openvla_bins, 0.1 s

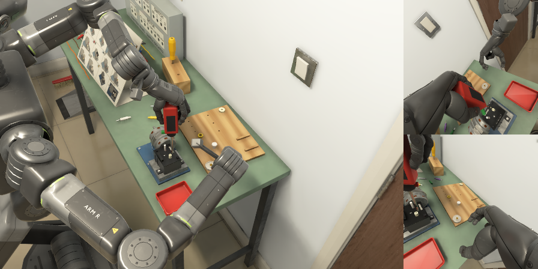R 46 106 1092, -32 52 79, 49 -62 61, 60, tips 15 9 124, 23 84 125, 6 84 125, -10 40 66, -21 40 59. L -90 -42 1071, -3 71 70, -99 5 -9, 36, tips 15 -20 124, 21 -70 125, 4 -71 125, -13 -68 121, -27 -67 109. Base. Camera 992, 3 -69 -72

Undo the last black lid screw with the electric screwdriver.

128 128 128 128 128 128 160 128 128 128 128 128 128 128 128 128 128 128 128 128 128 128 117 125 131 128 128 128 55 128 128 128 128 128 128 128 128 128 128 128 128 128 128 128 128 128 128
